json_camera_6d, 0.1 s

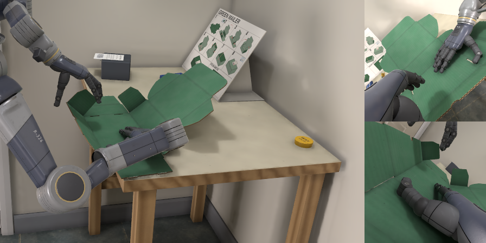R -134 111 1311, -23 74 64, -42 -67 62, 70, tips 94 65 66, 26 145 96, 4 156 99, -19 146 96, -42 122 86. L -302 -60 1329, 0 90 43, -97 10 -23, 96, tips 15 12 123, 21 -106 124, 4 -107 125, -12 -107 122, -28 -104 102. Base. Camera 1389, 9 -91 -40
{"right": {"position": [-0.134, 0.111, 1.311], "rotation": [-0.877, 0.124, -0.465, -0.421, -0.665, 0.617], "gripper": 0.070, "thumb": [0.094, 0.065, 0.066], "index": [0.026, 0.145, 0.096], "middle": [0.004, 0.156, 0.099], "ring": [-0.019, 0.146, 0.096], "little": [-0.042, 0.122, 0.086]}, "left": {"position": [-0.302, -0.060, 1.329], "rotation": [0.253, 0.416, -0.874, -0.967, 0.105, -0.230], "gripper": 0.096, "thumb": [0.015, 0.012, 0.123], "index": [0.021, -0.106, 0.124], "middle": [0.004, -0.107, 0.125], "ring": [-0.012, -0.107, 0.122], "little": [-0.028, -0.104, 0.102]}, "base": [0.000, 0.000, 0.000]}

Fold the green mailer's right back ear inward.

{"right": {"position": [-0.135, 0.125, 1.314], "rotation": [-0.873, 0.117, -0.473, -0.438, -0.615, 0.656], "gripper": 0.055, "thumb": [0.095, 0.063, 0.068], "index": [0.028, 0.138, 0.103], "middle": [0.004, 0.147, 0.109], "ring": [-0.019, 0.142, 0.101], "little": [-0.042, 0.119, 0.089]}, "left": {"position": [-0.301, -0.029, 1.343], "rotation": [0.266, 0.412, -0.872, -0.963, 0.162, -0.217], "gripper": 0.096, "thumb": [0.016, 0.012, 0.123], "index": [0.021, -0.106, 0.125], "middle": [0.004, -0.107, 0.125], "ring": [-0.012, -0.107, 0.122], "little": [-0.028, -0.105, 0.102]}, "base": [0.000, 0.000, 0.000]}
